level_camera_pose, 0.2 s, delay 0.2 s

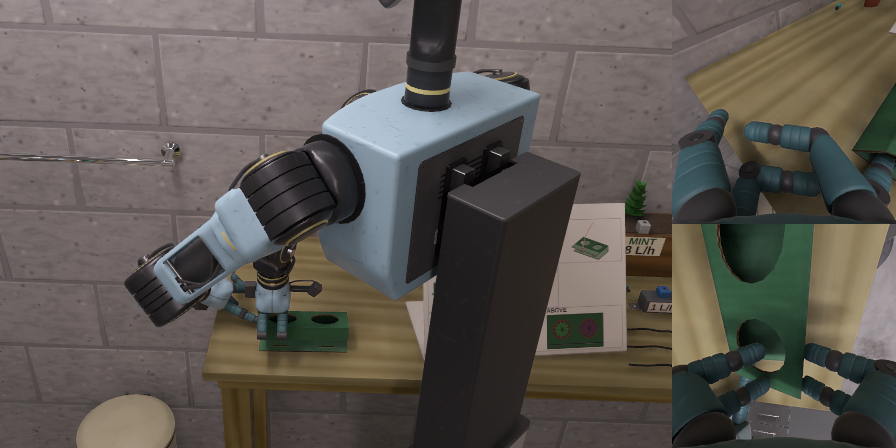R -88 887 1053, 0 99 13, 2 13 -99, 31, tips 19 -23 109, 19 23 108, -19 23 108, -19 -22 108. L -164 901 1192, 55 53 64, 71 12 -70, 25, tips 19 -25 104, 19 -66 131, -19 22 85, -19 99 109. Base. Camera 927, 2 52 85, 100 -4 0
R478722513500599513502513401031t500500500i500500500m500500500r500500500 L459725548555553564571512430025t500500500i500500500m500500500r500500500 B500500500

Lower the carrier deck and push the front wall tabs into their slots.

R478724516500597523502523403032i500502501m500502502r500496501 L459727548553551568569520431025r500487512
